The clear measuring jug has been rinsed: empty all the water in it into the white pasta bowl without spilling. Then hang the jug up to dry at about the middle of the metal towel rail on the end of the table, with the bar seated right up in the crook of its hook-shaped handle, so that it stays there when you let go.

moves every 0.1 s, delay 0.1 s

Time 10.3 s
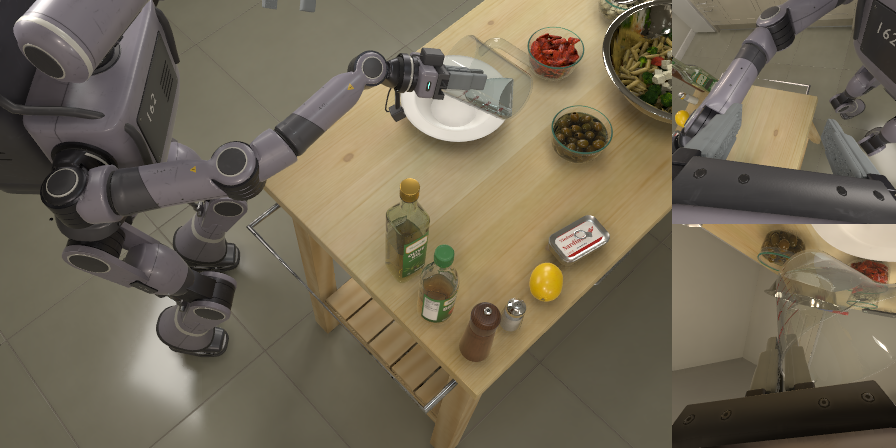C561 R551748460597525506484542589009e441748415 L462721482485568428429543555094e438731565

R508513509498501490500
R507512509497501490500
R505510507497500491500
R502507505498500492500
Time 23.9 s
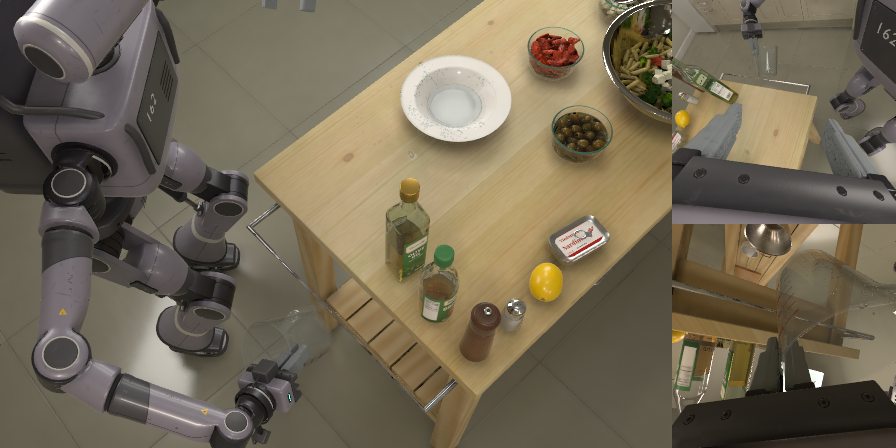C561 R465804352546546576412535532009e375758335 L462721482485568428429543555094e438731565

R510514509501501500500
R510514509501501499500
R509517509502500499500
R509515509503500498500
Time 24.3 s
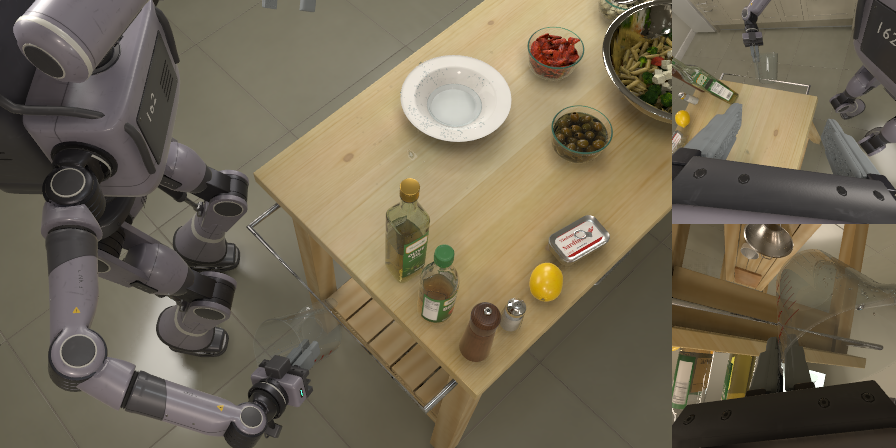C561 R469810356546546576412535533009e380759336 L462721482485568428429543555094e438731566

R509514509503500497500
R509514509503500497500
R509514508503500497500
R508513508503500497500
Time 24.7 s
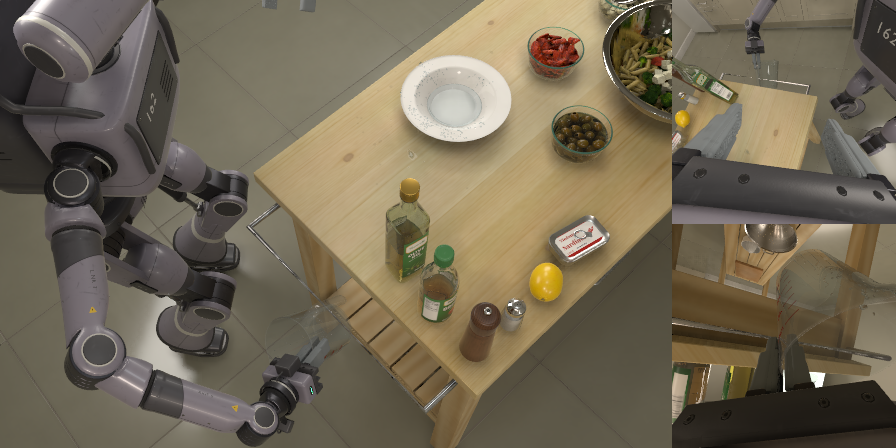C561 R473817360548541578414537534009e386762337 L462721482485568428429543555094e438731566

R508511508502500498500
R508510508502500498500
R508510508502500498500
R507510507502500498500
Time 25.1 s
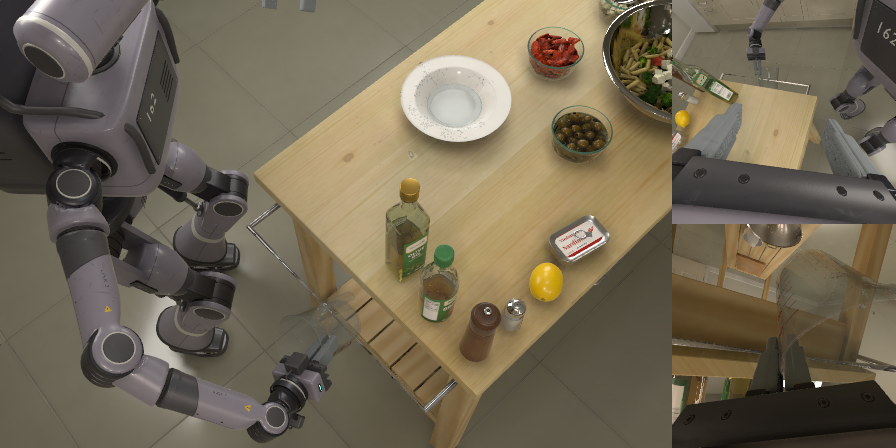C561 R477822363549536579415539535009e391766339 L462721482485568428429543555094e438731566

R505507505502501499500
R503504503
R501502502501500499500
hold
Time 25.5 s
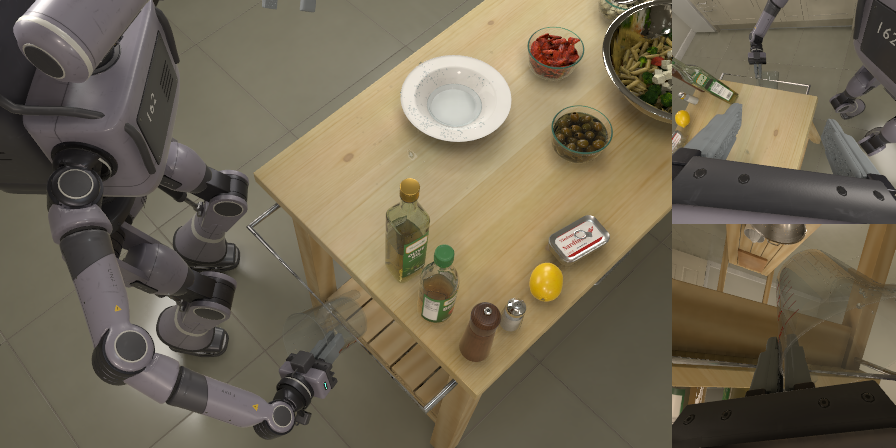C561 R480826366550533580416540536009e394769341 L462721482485568428429543555094e438731566

hold
hold
hold
hold
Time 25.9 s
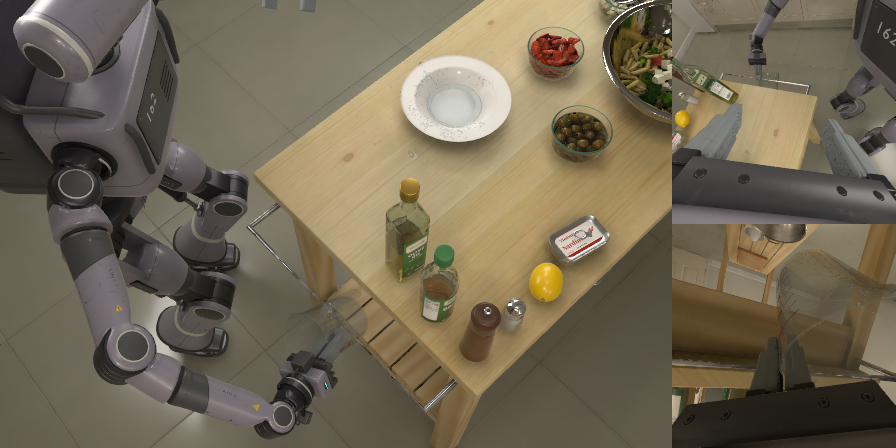C561 R480826366551533580416541536009e394770341 L462721482485568428429543555094e438731565

hold
R501500500
R502501501
R502502502
